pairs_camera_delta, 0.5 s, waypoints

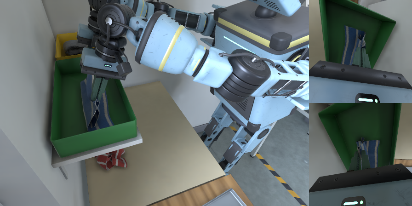R -226 -137 654, -37 79 48, 85 9 51, 9. L -162 -21 519, -38 79 48, -85 -10 -52, 2. Base. Camera 1553, 1 -76 -65

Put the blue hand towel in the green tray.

R: position x=+29 y=+26 z=+29 rotation rx=+4.3 ry=+7.0 rz=-8.2 grip=-3 | L: position x=+28 y=+25 z=+29 rotation rx=+4.2 ry=+6.8 rz=-8.1 grip=-2 | base forward=+0 left=+0 turn_left=+0.0
